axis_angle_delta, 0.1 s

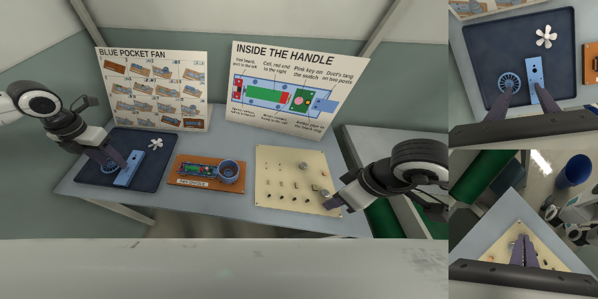R 267 -324 21, 0 0 -100, -49 87 0, 3. L 400 383 45, 0 0 -100, -15 -99 0, 62. Base. Head 0 55. Camera 142 0 494, 57 0 -82, 0 -100 0

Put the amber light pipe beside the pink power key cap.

right position: 0.0 0.0 0.2; rotation: 0.63 0.58 0.51 0.1; gripper: 0.0
left position: 0.0 0.0 0.0
base: 0.0 0.0 0.0
